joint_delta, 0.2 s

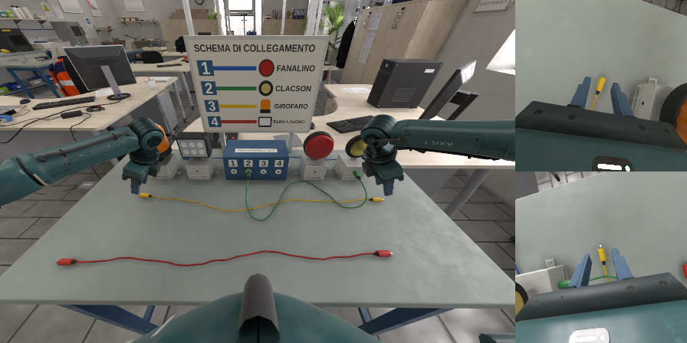R joints 108 49 -121 92 -100 91 -48, 492 -389 72, -2 -47 -88, -100 2 1, 38. L joints 81 50 -84 89 61 -106 126, 507 380 61, -1 48 -88, 100 1 0, 38. Torso joints 362. Base. Head 0 40. Camera 114 0 449, 77 0 -64, 0 -100 0

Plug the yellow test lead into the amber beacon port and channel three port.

R491498499495496492500500 L496502497503495510489500 B500500500
